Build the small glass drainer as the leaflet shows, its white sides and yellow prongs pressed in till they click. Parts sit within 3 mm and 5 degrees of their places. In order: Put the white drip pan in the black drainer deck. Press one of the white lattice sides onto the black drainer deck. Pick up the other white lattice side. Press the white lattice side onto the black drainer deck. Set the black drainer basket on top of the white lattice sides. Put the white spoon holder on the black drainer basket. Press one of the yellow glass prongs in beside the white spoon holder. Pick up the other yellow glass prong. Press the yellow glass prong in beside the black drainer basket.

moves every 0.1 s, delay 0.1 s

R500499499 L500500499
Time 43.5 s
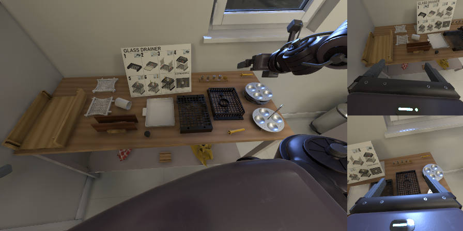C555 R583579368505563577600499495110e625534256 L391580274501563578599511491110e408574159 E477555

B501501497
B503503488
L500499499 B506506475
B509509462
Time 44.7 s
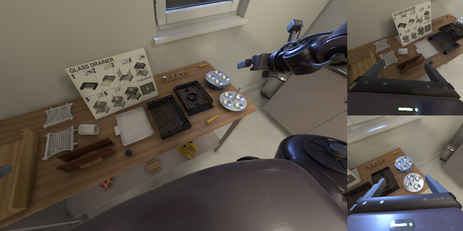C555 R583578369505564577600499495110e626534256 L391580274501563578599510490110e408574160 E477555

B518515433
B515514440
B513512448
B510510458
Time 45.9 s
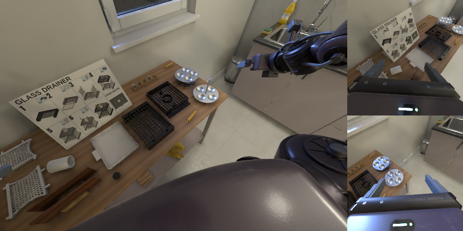C555 R583579369505564577600499495110e625534256 L391580274501563578599511490110e407574160 E477555

L506501516495502503500
L511502529492504505500e460464523
L514504539489506506472e448456541
L516510543487507507500
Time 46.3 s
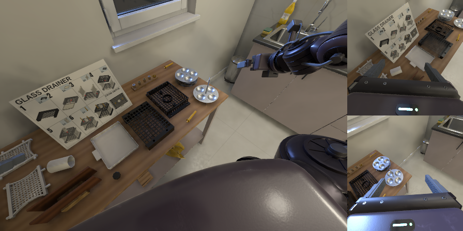C555 R583578369505563577600499495110e625534257 L395581287501572570597515483110e391560171 E477555

L516516543487508507500
L516526539487508506500
L514535532487508506500
L510542522487509506500
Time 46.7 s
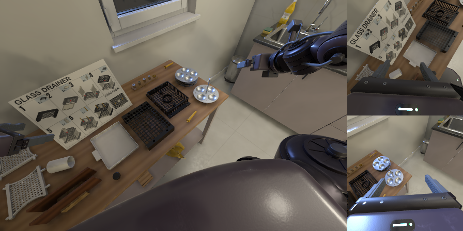C555 R583579368505564577600499495110e625534255 L402592304501585553593519468082e376548199 E477555

L507548512487509506500
L504552504487509505500
L501553499487509504500e498500531
L500553497487510503500
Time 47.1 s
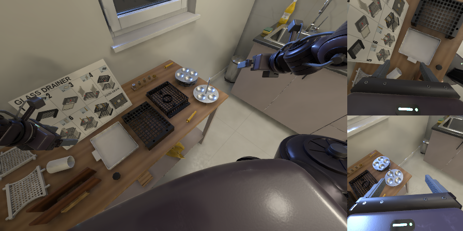C555 R583579368505564577600499495110e625534255 L404615307500594534585518451082e373547216 E477555

L499552496487510503500
L500553495487510503500
L500552495487510502500
L500550495488509502500
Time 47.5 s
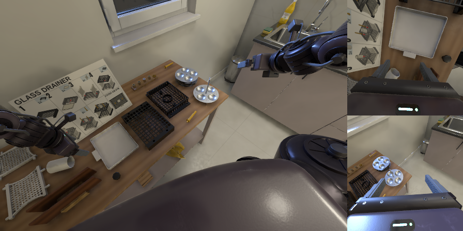C555 R583578368505564577600499495110e625534255 L404639306500599514576509435082e374551231 E477555

L500545495489509501500
L500534496491507500500
L500522497494504500500
L500510498
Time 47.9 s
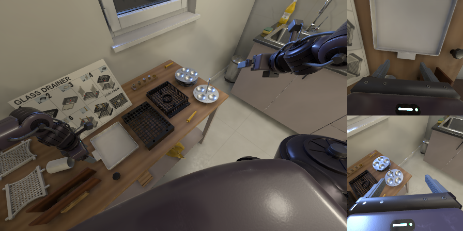C555 R583578368505564577600499495110e625534255 L404655304500600500569500427082e377556242 E477555

L500502499
hold
hold
hold
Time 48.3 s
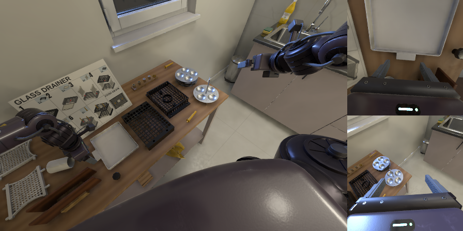C555 R583578368505564577600499495110e625534255 L404656304500600500569500427082e378557242 E477555

hold
L500499499
hold
L500499498
hold
L500499499
hold
L501502500
L502508500500501500500
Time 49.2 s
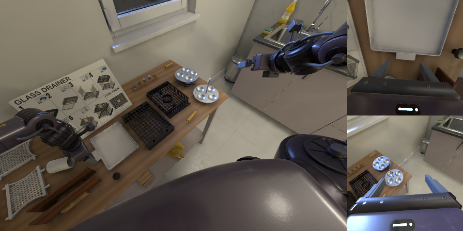C555 R583578368505564577600499495110e625534255 L404656304500600500569500427082e378557242 E477555

L503514500e504504510
L503516500
L502515501
L500512500
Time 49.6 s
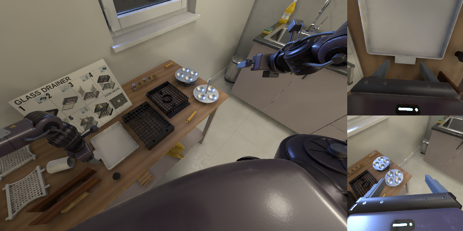C555 R583579368505564577600499495110e625534255 L405662305500600500568500427082e379559245 E477555

L500508498
hold
L500500499
L500499500500500500460
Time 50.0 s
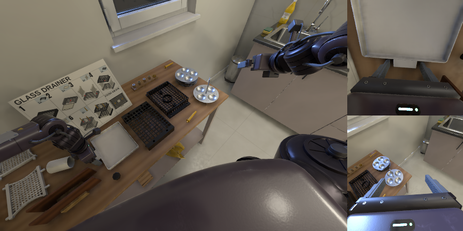C555 R583579368505564577600499495110e625534255 L405665305500600500568500427082e379560245 E477555

L500500500500500500460
L500500499500500500460
hold
L500499499500500500460
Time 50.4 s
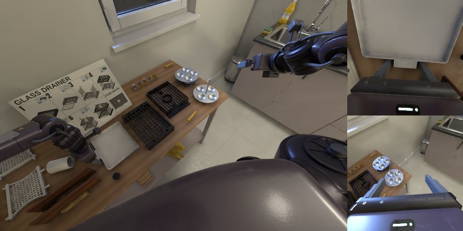C555 R583579368505564577600499495110e625534255 L405665305500600500568500427063e379560246 E477555

L500499499500500500460
L500499499500500500490
L500500499500500500490
L500500499501500500490
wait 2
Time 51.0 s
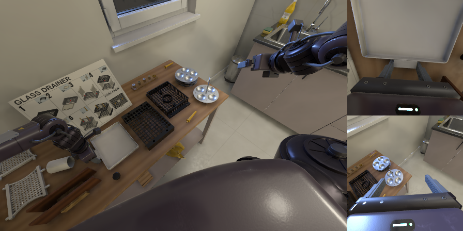C555 R583579368505564577600499495110e625534255 L405665305500600500568500427059e379560245 E477555

hold
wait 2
L500494499
L500486499
L499478499500500500500
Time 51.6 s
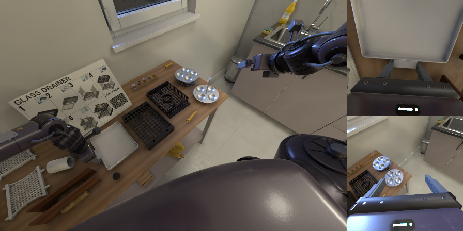C555 R583579368505564577600499495110e625534255 L405662305500600500568500427059e379559245 E477555

L500474498
L500477499
L500484499
L500491500
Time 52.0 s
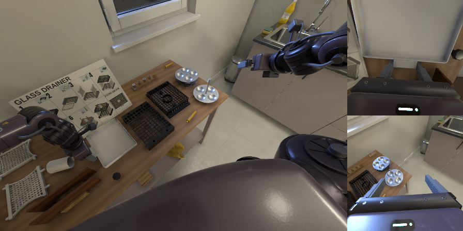C555 R583579368505564577600499495110e625534255 L405653305499600500568500427059e378555243 E477555

hold
hold
hold
L503504497500500500500
L508509496499500501500
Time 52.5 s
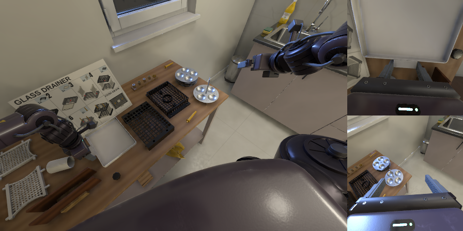C555 R583579368505564577600499495110e625534255 L405653305499600499568500427059e378555243 E477555

L513514495498500503500
L515517494497500503500
L513515494497500502500
L509510495498499502500
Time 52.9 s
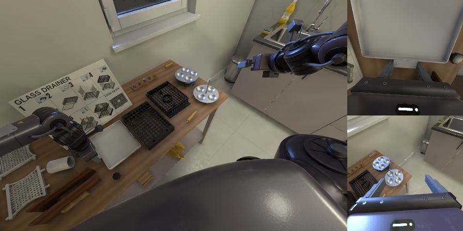C555 R583579368505564577600499495110e625534255 L411659303496600495568499427059e381559249 E477555

L504504497
hold
hold
hold
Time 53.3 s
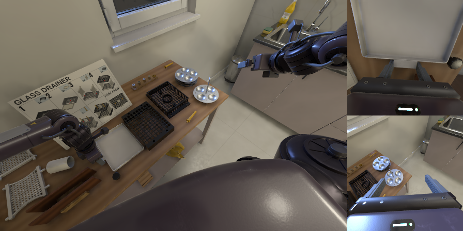C555 R583579368505564577600499495110e625534255 L412661302494600494569500427059e381560251 E477555

L503500503499501501500
L507501506
L511501509498501501500
L513501511499501501500
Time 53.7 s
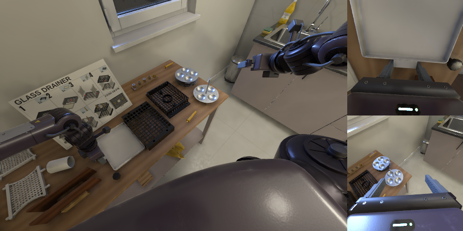C555 R583579368505564577600499495110e625534255 L414662304493600493568500427059e384560255 E477555

L513500511
L510499508
L506499504
hold
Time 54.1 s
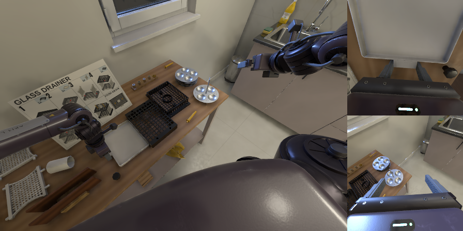C555 R583579368505564577600499495110e625534255 L419662308492599492568500426059e387561260 E477555

hold
L499499499
hold
hold
L499499499
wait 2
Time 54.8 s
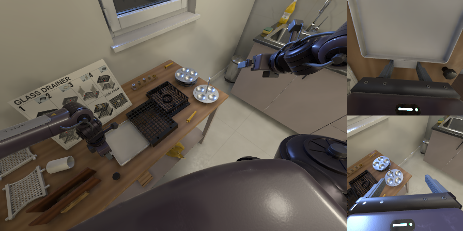C555 R583579368505564577600499495110e625534255 L419662309492599492568500426059e387561260 E477555

L497498497
L495498495
L494498494e496495495
L495498494
L497498496
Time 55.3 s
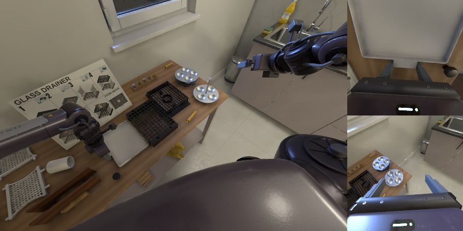C555 R583579368504564577600499495110e625534255 L417662307492599492568500426059e386560258 E477555

hold
hold
hold
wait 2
L500500498
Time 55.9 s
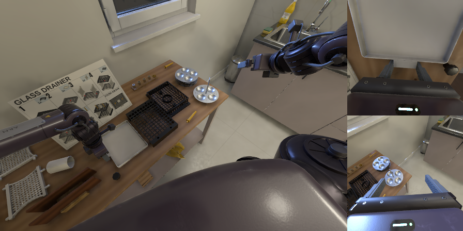C555 R583579368505564577600499495110e625534255 L417661307492599492568500426059e385560258 E477555

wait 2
L500499499
hold
L501499500
L503500502499500501500
L506500505498500502500e512497518
